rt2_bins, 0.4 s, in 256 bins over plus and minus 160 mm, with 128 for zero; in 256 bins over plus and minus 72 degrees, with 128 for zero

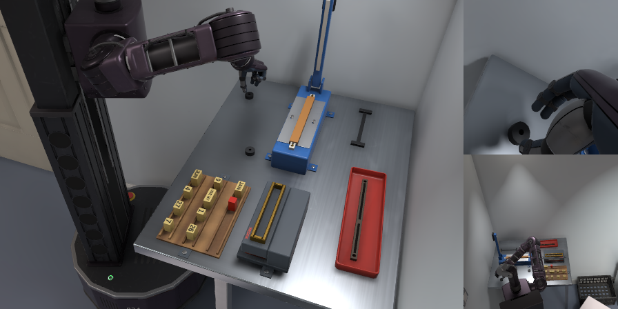R 396 80 47, 0 0 -100, 64 77 0, 32, tips 12 17 104, 20 62 105, 5 62 105, -8 34 56, -18 33 50. Base. Camera 350 -996 778, 0 73 -68, 100 1 0

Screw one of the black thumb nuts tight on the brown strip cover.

0 127 127 110 128 128 128 152 128 128 128 128 128 128 128 128 128 128 128 128 128 128 128 128 128 128
